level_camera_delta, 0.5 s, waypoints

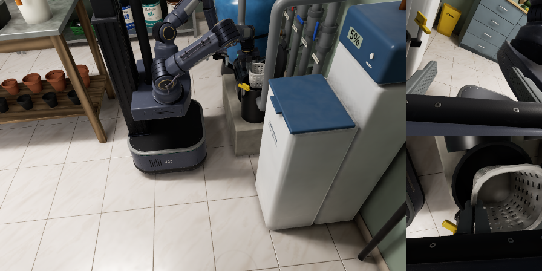R 206 915 1356, 12 99 0, 99 -12 4, 2. L 34 928 1475, -7 7 -100, -92 -39 3, 110. Camera 1497, -4 72 69, 100 5 0

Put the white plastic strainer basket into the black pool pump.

R500584499500500500498 L500500500500500500500
